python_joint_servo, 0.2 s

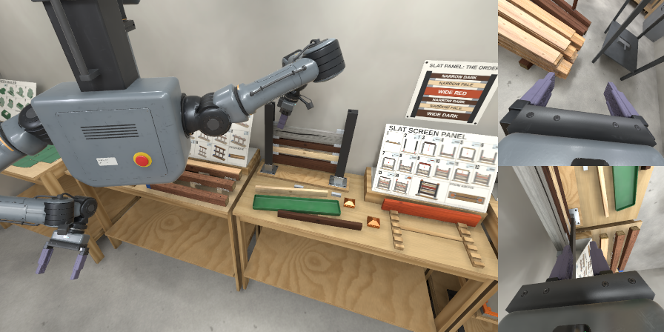R joints 6 114 -16 108 -61 32 43, 375 -504 321, 10 25 -96, -93 36 0, 34. L joints -57 55 -57 142 56 -112 18, -190 273 132, -78 22 -59, 11 97 22, 94. Torso joints 408. Base. Camera -662 -333 840, 81 -1 -58, -4 -100 -4
right.servo_j([0.100, 1.991, -0.286, 1.891, -1.071, 0.551, 0.746])
right.gripper.move(0.034)
left.servo_j([-0.999, 0.963, -0.992, 2.472, 0.975, -1.950, 0.314])
left.gripper.move(0.094)
torso.move(0.408)
base.move(0.000, 0.000, 0.000)

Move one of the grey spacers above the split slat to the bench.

right.servo_j([-0.098, 2.006, -0.095, 1.765, -1.060, 0.619, 0.746])
left.servo_j([-1.000, 0.964, -0.993, 2.473, 0.975, -1.949, 0.316])
